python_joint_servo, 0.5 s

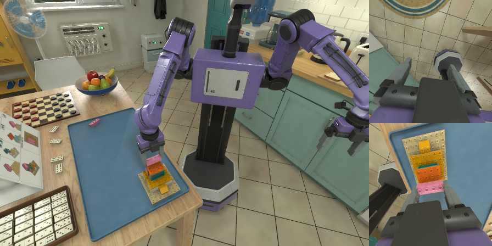R joints 144 -11 -10 101 34 -53 -43, 512 -260 118, 0 0 -100, 66 -75 0, 62. L joints 156 -12 -36 106 46 -73 -23, 442 407 240, 0 0 -100, 0 -100 0, 94. Torso joints 663. Base. Camera 1012 -56 720, -78 -12 -62, -18 98 3
right.servo_j([2.509, -0.184, -0.170, 1.769, 0.597, -0.925, -0.756])
right.gripper.move(0.062)
left.servo_j([2.724, -0.202, -0.625, 1.857, 0.808, -1.278, -0.399])
left.gripper.move(0.094)
torso.move(0.663)
base.move(0.000, 0.000, 0.000)

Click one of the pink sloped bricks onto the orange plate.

right.servo_j([2.480, -0.178, -0.169, 1.767, 0.591, -0.891, -0.771])
right.gripper.move(0.052)
